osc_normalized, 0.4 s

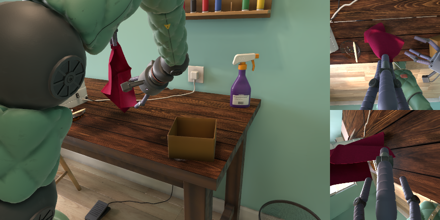R 573 8 132, 28 76 -59, 29 -65 -70, 71. L 611 121 301, 9 0 -100, 42 -91 4, 4. Camera -68 -478 402, 79 47 -38, 49 -87 -5

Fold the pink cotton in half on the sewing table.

[0.064, 0.172, -0.129, 0.006, -0.002, 0.005, -0.29, 0.001, 0.002, 0.000, 0.000, 0.000, 0.000, 1.00]
